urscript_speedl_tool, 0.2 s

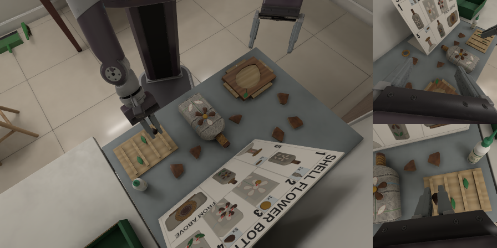R -110 584 223, 33 83 -45, -80 0 -61, 17. L 231 430 422, -18 60 -78, -92 16 35, 94. Base. Camera 675, -2 92 39, 100 2 0

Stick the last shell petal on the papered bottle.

speedl(in_tool([0.046, -0.224, 0.009, 0.00, 0.00, 0.00]), a=5) # right
rq_move(217) # right
speedl(in_tool([0.000, 0.000, 0.000, 0.00, 0.00, 0.00]), a=5) # left
rq_move(0) # left
set_base([0.000, 0.000, 0.00])
